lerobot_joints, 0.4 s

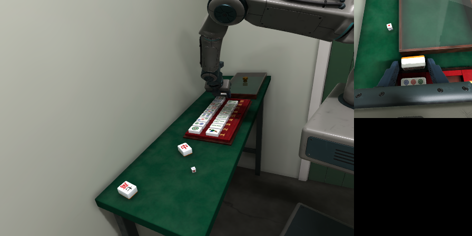R joints -32 67 -43 99 -8 18 93, 625 -132 28, 20 -64 -74, -95 -30 0, 58. Torso joints 541. Camera 52 693 421, 68 -59 -44, -70 -70 -14
{"j1.pos": -32.1, "j2.pos": 66.8, "j3.pos": -43.4, "j4.pos": 98.8, "j5.pos": -8.3, "j6.pos": 18.1, "j7.pos": 93.4, "grip.pos": 53, "t1.pos": 540.6}

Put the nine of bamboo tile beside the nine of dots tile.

{"j1.pos": -32.0, "j2.pos": 67.0, "j3.pos": -43.4, "j4.pos": 98.7, "j5.pos": -8.3, "j6.pos": 18.0, "j7.pos": 93.5, "grip.pos": 35, "t1.pos": 540.7}
